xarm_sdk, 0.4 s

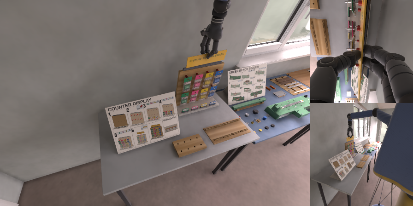R 929 -398 1208, 6 -2 -100, 97 25 5, 0, tips 0 -11 176, 15 9 178, -15 9 178. Base. Camera 140 -13 1602, 71 -5 -71, -8 -100 0
arm.set_servo_cartesian([928.6, -397.7, 1207.5, 177.1, 1.7, 104.2])
arm.set_gripper_position(0)
arm.move_thumb(0.0, -10.7, 176.0)
arm.move_index(15.2, 9.3, 177.9)
arm.move_middle(-15.2, 9.5, 177.7)
base.move(0.0, 0.0, 0.0)

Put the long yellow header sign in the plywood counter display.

arm.set_servo_cartesian([936.3, -390.3, 1201.7, 175.8, 1.9, 103.8])
arm.move_thumb(0.0, 2.9, 169.4)
arm.move_index(15.2, -1.4, 173.2)
arm.move_middle(-15.2, -1.3, 172.9)
base.move(-0.1, 0.0, 0.0)
